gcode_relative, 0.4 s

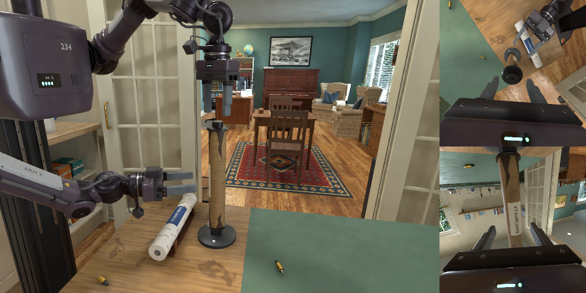R 548 15 186, 85 52 0, -52 85 0, 75. L 610 55 382, 0 0 -100, -90 43 0, 60. Base. Camera 842 -543 473, -34 90 -29, 94 35 1

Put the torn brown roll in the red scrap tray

T1 G91 G1 X47.2 Y29.0 Z0.7 A0.0 B0.0 C0.0 S60.0
T2 G91 G1 X1.5 Y0.9 Z-20.9 A-0.4 B0.3 C-14.2 S39.9
